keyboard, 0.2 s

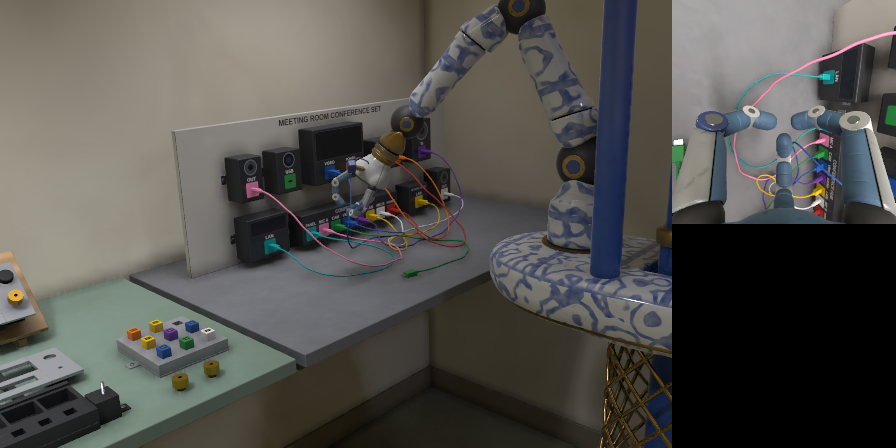R 5 371 1492, -58 81 12, -23 -30 93, 19, tips 0 -18 133, 15 8 133, -15 9 132. Base. Camera 526, -1 26 97, 100 5 0

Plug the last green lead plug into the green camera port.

> d39 f16 s3 q8
